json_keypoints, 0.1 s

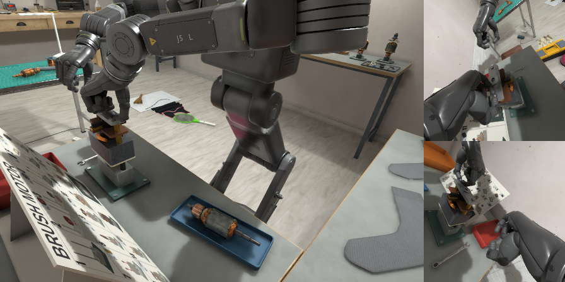R 439 -246 1015, 26 17 -95, 78 54 31, 10, tips 17 29 106, 17 65 108, 6 43 75, -10 40 66, -21 39 60. L 451 -27 1019, 0 0 -100, -22 97 0, 0, tips 17 -35 106, 19 -56 107, 6 -45 63, -10 -41 57, -22 -41 51. Base. Camera 694 490 1303, -64 -56 -52, -69 72 6
{"right": {"points": [408.5, -266.8, 1129.5, 427.4, -254.0, 1010.7, 451.2, -237.7, 1020.2], "thumb": [17.4, 28.9, 105.9], "index": [17.5, 65.0, 107.8], "middle": [6.3, 43.4, 74.7], "ring": [-9.6, 40.2, 65.9], "little": [-21.4, 39.3, 60.0]}, "left": {"points": [451.6, -27.1, 1139.2, 449.2, -16.8, 1019.3, 453.6, -36.3, 1019.2], "thumb": [17.2, -35.3, 105.7], "index": [18.8, -55.6, 106.8], "middle": [6.4, -45.0, 62.6], "ring": [-10.4, -41.4, 56.6], "little": [-21.8, -41.1, 51.3]}, "base": [0.0, 0.0, 0.000]}

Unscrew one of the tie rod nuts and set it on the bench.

{"right": {"points": [408.9, -266.9, 1129.5, 427.7, -254.0, 1010.7, 451.6, -237.6, 1020.2], "thumb": [17.4, 28.5, 106.0], "index": [17.5, 64.6, 108.0], "middle": [6.3, 43.9, 74.5], "ring": [-9.7, 39.6, 66.0], "little": [-21.1, 38.9, 59.7]}, "left": {"points": [450.6, -26.3, 1138.2, 445.5, -17.4, 1018.3, 455.5, -34.7, 1018.2], "thumb": [19.0, -42.8, 102.3], "index": [19.9, -49.6, 103.3], "middle": [6.4, -45.0, 62.5], "ring": [-10.2, -43.3, 55.7], "little": [-21.7, -42.0, 50.4]}, "base": [0.1, 0.0, 0.000]}
